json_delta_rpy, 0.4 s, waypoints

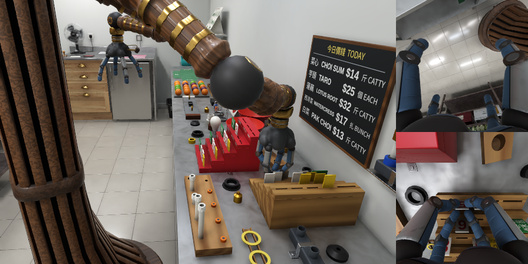R 609 -371 71, 0 0 -100, 35 -94 0, 22, tips 0 -20 179, 22 0 179, 0 21 179, -22 0 179. L 299 503 278, 0 0 -100, 0 -100 0, 195, tips 0 110 179, 110 0 179, 0 -110 179, -110 0 179. Base. Camera -86 -1006 602, 46 79 -39, 87 -50 2

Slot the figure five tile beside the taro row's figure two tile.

{"right": {"position": {"x": 0.5, "y": 0.1, "z": -11.7}, "rotation": {"roll": 0.0, "pitch": -0.2, "yaw": 0.0}, "grip": 0.03, "thumb": {"thumb_x": 0.0, "thumb_y": 8.1, "thumb_z": 0.0}, "index": {"index_x": -8.9, "index_y": 0.0, "index_z": 0.1}, "middle": {"middle_x": 0.0, "middle_y": -9.4, "middle_z": -0.5}, "ring": {"ring_x": 9.0, "ring_y": 0.0, "ring_z": 0.1}}, "left": {"position": {"x": 0.0, "y": -0.1, "z": 0.2}, "rotation": {"roll": -0.1, "pitch": 0.0, "yaw": 0.0}}}
